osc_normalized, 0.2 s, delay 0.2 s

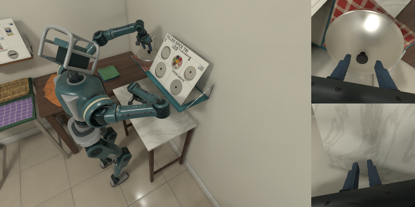R 384 -155 176, 38 -18 -91, -25 93 -28, 19. L 617 149 413, 33 6 -94, -22 97 -2, 55. Base. Camera -70 -823 1084, 42 53 -74, 79 -62 1

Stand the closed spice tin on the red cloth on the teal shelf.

[0.000, 0.000, 0.000, 0.000, 0.000, 0.000, 0.65, -0.291, 0.043, 0.020, 0.000, 0.000, 0.000, 0.01, 0.000, 0.000, 0.000]
